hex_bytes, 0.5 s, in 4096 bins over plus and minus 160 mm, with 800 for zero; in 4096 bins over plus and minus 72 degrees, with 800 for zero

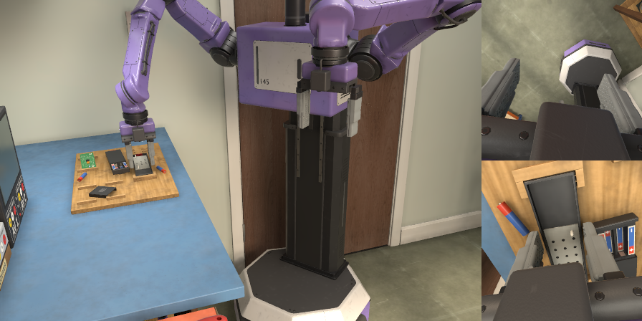R -310 486 1212, 0 100 1, -96 0 -29, 49. L 161 276 847, 0 100 0, -81 0 59, 94. Camera 526, -1 38 93, 100 4 0

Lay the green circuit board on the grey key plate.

6B599162B8027E97E8798800800800800800800000
